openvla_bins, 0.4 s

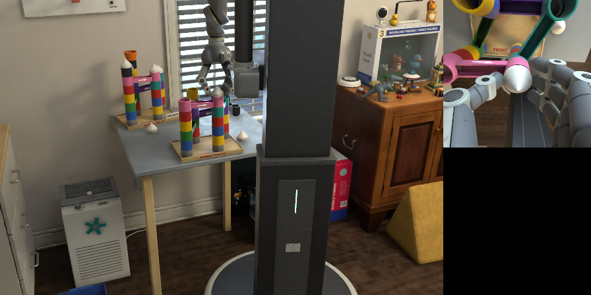R -17 -217 1747, 1 91 42, 94 -15 31, 43, tips 0 -33 176, 30 31 178, 0 32 178, -30 30 178. Base. Camera 1526, -1 -91 -42

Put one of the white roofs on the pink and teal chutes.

128 132 130 128 128 128 67 128 126 128 128 128 128 128 131 129 128 128 128 128 128 128
